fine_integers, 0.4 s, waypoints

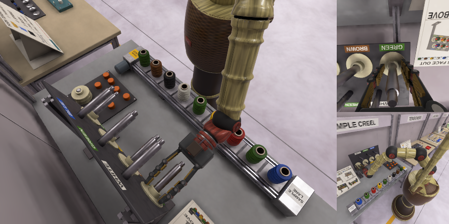R 619 624 246, 93 29 -21, -30 95 0, 52. Base. Camera 617 723 820, -19 -47 -86, -91 41 -2
61863,62356,24621,-2721,17643,2180,5209,0,0,0

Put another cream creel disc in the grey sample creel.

51442,58779,26960,-2740,17642,2208,5209,3,-8,0
